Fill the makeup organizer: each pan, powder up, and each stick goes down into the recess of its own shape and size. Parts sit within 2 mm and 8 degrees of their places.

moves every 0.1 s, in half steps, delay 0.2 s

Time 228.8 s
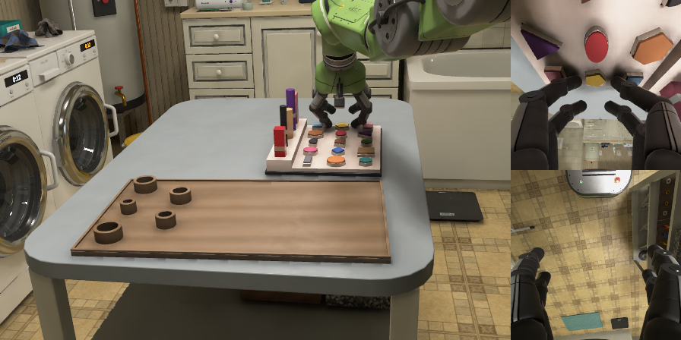C521 R640566445500600500406500533126t518426647i518574647m482574647r482426647e652520370 L539588549509585552401500517036t519526647i518474646m482480645r482520646e550525442

L502480497
L504460498t500498500i500501500m500499500r500502500
L510434499497500501500i500502500m500497501r500503501
L521414496493500500500i500502499m500497501
L544408496485500502500m500497501
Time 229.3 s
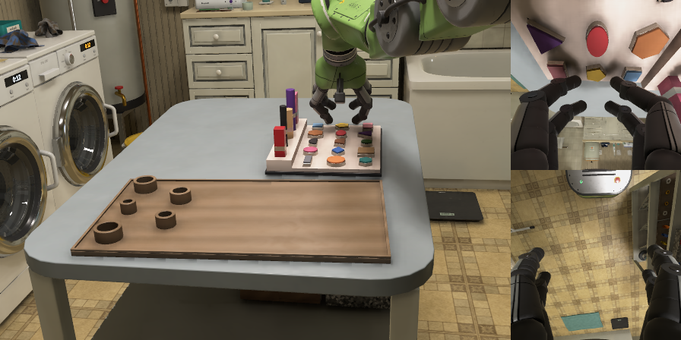C521 R640566445500600500406500533126t518426647i518574647m482574647r482426647e652520370 L539584549509585552401500517035t519525647i518473647m482480645r482521646e550524441

L569412494476500505500r500501500
L582418495471500506500
L587422494469500505500
L580432494470500503500
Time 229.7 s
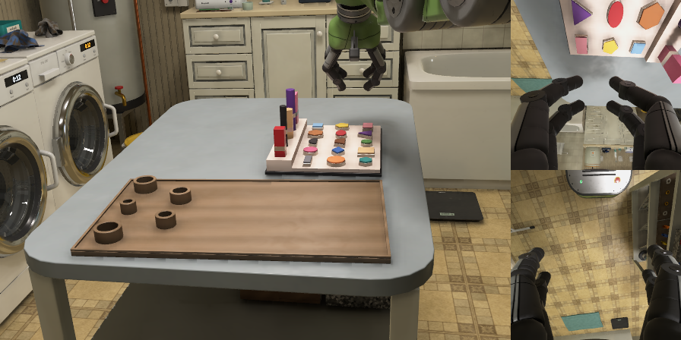C521 R640566444500600500406500533126t518426647i518574647m482574647r482426647e652520370 L547567549507589544401500516032t519524647i518476646m482477646r482523647e554516444

L569444494475500503500
L552462494480502502500
L539474493487502502500
L520486493493500500500
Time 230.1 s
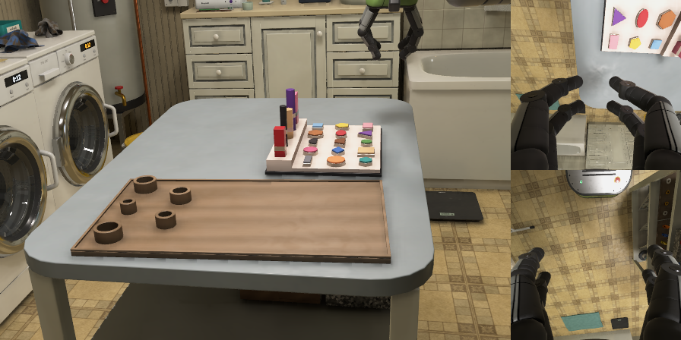C521 R640566445500600500406500533126t518426647i518574647m482574647r482426647e652520370 L563554548504597526401500516032t519524647i518475646m482476646r482524646e561502454

hold
hold
hold
L501498498
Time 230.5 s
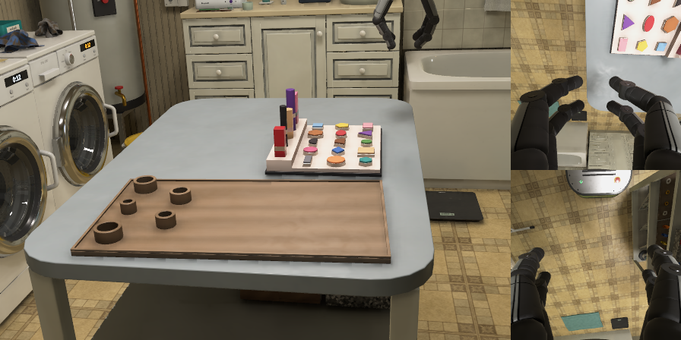C521 R640566445500600500406500533126t518426647i518574647m482574647r482426647e652520370 L568551547503598520401500517032t519524647i518475646m482476646r482524646e563497457

hold
hold
hold
hold
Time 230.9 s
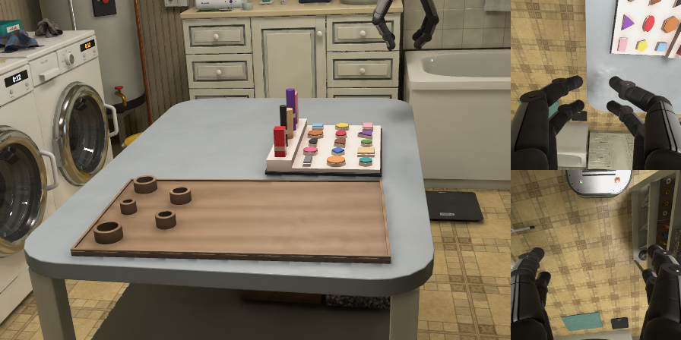C521 R640566445500600500406500533126t518426647i518574647m482574647r482426647e652520370 L568551547504598520401500517032t519524647i518475646m482476646r482524646e563497457

hold
hold
hold
hold
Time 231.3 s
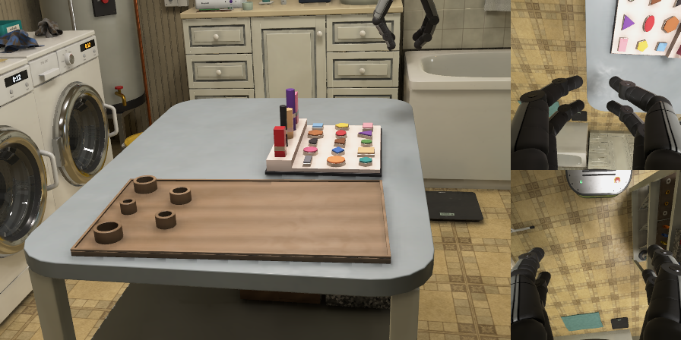C521 R640566445500600500406500533126t518426647i518574647m482574647r482426647e652520370 L568551547504598520401500517032t519524647i518475646m482476646r482524646e563497457

done
